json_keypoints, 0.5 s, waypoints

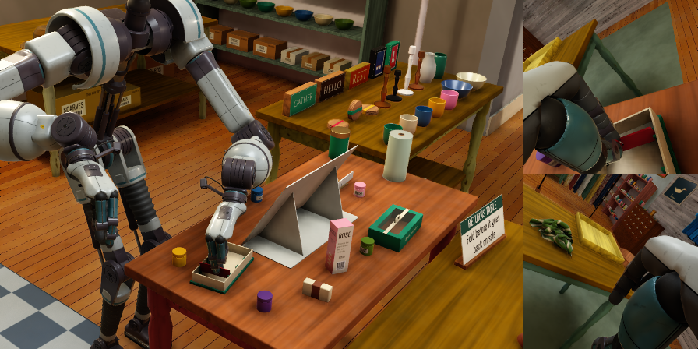R 614 -608 253, 27 -21 -94, 88 -35 33, 30, tips 21 23 153, 22 93 155, 8 54 93. L 691 -298 51, 12 -10 -99, -40 90 -14, 0, tips 22 -50 153, 25 -66 155, 9 -56 78. Base. Camera 1599 -1420 1039, -52 73 -44, 80 60 6
{"right": {"points": [582.0, -582.8, 366.0, 592.2, -599.4, 245.0, 636.0, -617.2, 261.5], "thumb": [21.5, 23.0, 153.0], "index": [21.9, 92.8, 154.8], "middle": [8.4, 54.2, 93.2]}, "left": {"points": [677.2, -285.3, 169.5, 687.0, -288.5, 49.5, 695.1, -306.6, 52.3], "thumb": [22.0, -49.7, 152.6], "index": [25.3, -66.4, 154.8], "middle": [8.5, -55.7, 78.3]}, "base": [0.0, 0.0, 0.000]}

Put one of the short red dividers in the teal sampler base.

{"right": {"points": [581.6, -582.8, 366.4, 591.8, -599.4, 245.4, 635.7, -617.1, 261.9], "thumb": [21.3, 22.3, 153.1], "index": [21.8, 93.0, 154.8], "middle": [8.8, 54.3, 93.2]}, "left": {"points": [683.3, -283.8, 156.7, 688.1, -287.2, 36.4, 696.5, -305.8, 39.0], "thumb": [24.6, -61.7, 148.6], "index": [27.6, -53.3, 149.6], "middle": [8.5, -55.8, 78.2]}, "base": [0.1, -0.1, 0.000]}
